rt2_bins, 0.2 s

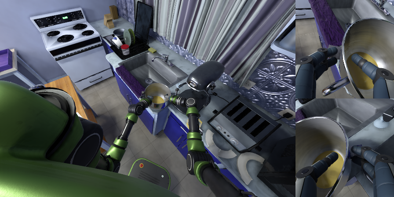R 682 75 1051, 67 45 -59, 47 -87 -14, 26, tips 0 -22 146, 12 21 147, -12 21 147. L 582 252 1051, 73 34 -60, 51 -85 13, 27, tips 0 22 145, 12 -22 146, -12 -22 147. Base. Head 23 55. Camera 100 29 1786, 53 23 -82, 39 -92 0

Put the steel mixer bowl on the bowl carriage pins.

0 128 128 128 128 128 128 221 128 131 128 128 126 128 128 126 128 128 128 128 128 128 128 216 128 125 128 128 129 128 128 130 128 128 128 128 128 128
